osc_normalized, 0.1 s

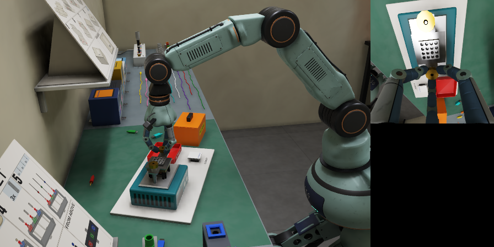R 543 17 943, 1 -1 -100, 57 -82 1, 20, tips 0 -18 145, 15 9 145, -16 8 146. Base. Camera 558 987 1469, -8 -90 -42, -99 11 -4

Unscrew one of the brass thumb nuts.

[0.000, 0.001, 0.003, 0.000, 0.005, 0.331, 0.93, 0.000, 0.000, 0.000, 0.000, 0.000, 0.000, 0.000, 0.000, 0.000, 0.000, 0.000, 0.000]
